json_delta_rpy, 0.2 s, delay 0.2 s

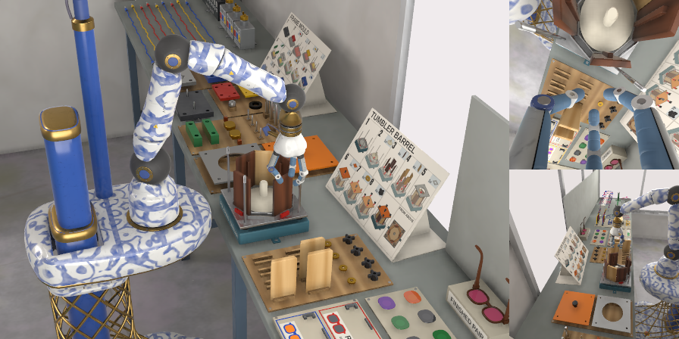R 427 -103 220, 1 3 -100, 100 -6 1, 34, tips 0 -25 147, 21 12 147, -21 12 146. Base. Camera -224 -1748 1349, 27 80 -53, 95 -32 0

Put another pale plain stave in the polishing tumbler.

{"arm": {"position": {"x": -0.3, "y": -36.9, "z": -1.9}, "rotation": {"roll": -0.7, "pitch": 0.1, "yaw": 20.0}}}
